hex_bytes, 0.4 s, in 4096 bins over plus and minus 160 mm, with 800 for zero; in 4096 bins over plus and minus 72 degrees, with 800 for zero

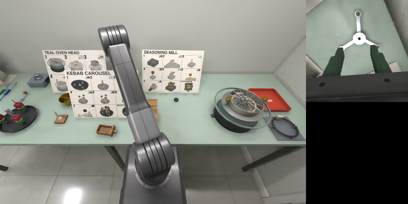R -216 605 822, 0 100 0, 45 0 89, 47. Base. Head 0 50. Camera 1578, 0 77 64, 100 0 0

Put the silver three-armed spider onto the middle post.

7D5839B168037FB81793B800800800800800
